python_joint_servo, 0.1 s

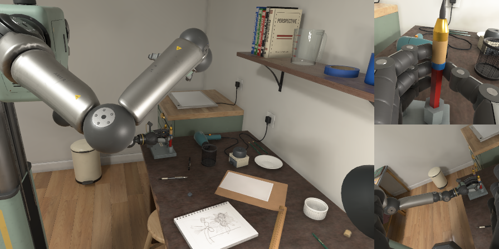R joints 52 45 -30 106 -68 35 170, 496 -57 1354, -12 96 -25, 92 1 -38, 126, tips 0 -75 145, 23 74 147, 0 74 147, -23 74 147. L joints -4 -6 32 67 -24 24 75, 570 370 879, 98 17 -5, 17 -98 0, 7, tips 0 14 144, 23 -12 146, 0 -11 146, -23 -11 147. Torso joints 926. Base. Camera 317 -981 1520, 23 89 -38, 97 -24 3
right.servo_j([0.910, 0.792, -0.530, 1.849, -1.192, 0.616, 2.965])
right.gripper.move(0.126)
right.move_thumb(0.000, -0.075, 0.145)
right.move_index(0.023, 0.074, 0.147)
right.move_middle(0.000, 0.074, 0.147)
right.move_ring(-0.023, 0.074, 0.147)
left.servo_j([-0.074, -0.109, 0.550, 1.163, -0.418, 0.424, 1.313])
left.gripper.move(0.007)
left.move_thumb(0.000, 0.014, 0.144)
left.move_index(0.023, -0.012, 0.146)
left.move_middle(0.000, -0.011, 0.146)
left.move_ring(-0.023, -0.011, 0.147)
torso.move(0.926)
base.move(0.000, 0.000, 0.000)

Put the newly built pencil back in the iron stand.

left.servo_j([-0.062, -0.089, 0.544, 1.097, -0.430, 0.504, 1.304])
left.gripper.move(0.000)
left.move_thumb(0.000, -0.010, 0.132)
left.move_index(0.023, 0.005, 0.139)
left.move_middle(0.000, 0.006, 0.137)
left.move_ring(-0.023, 0.005, 0.140)
